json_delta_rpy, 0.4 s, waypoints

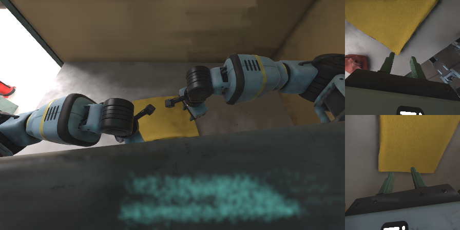R 404 -106 901, 14 1 -99, 91 39 13, 44. L 319 107 904, 13 3 -99, -91 -40 -13, 43. Base. Camera 131 -7 1379, 49 -6 -87, -11 -99 0

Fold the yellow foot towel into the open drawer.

{"right": {"position": {"x": 81.6, "y": 25.6, "z": 1.6}, "rotation": {"roll": -1.6, "pitch": 6.9, "yaw": 23.4}}, "left": {"position": {"x": 8.9, "y": -26.2, "z": 0.9}, "rotation": {"roll": -1.5, "pitch": 6.3, "yaw": 23.4}, "grip": 0.42}, "base": {"forward": 0.0, "left": 0.2, "turn_left": 0.0}}
